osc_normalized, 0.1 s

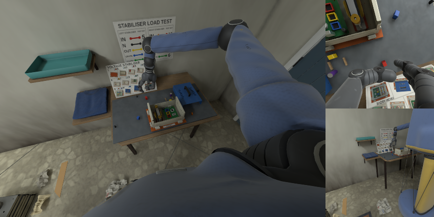R 812 -111 937, -1 13 -99, 33 93 12, 17, tips 0 22 140, 15 47 178, -15 76 178. Base. Head -17 53. Camera 129 -27 1582, 58 -18 -80, -29 -96 0

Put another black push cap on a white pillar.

[0.120, 0.059, -0.020, -0.003, -0.001, 0.106, 0.78, 0.000, 0.000, 0.000, 0.000, 0.000, 0.000, 0.000, 0.000, 0.000, 0.000, 0.000, 0.000, 0.000, 0.000]
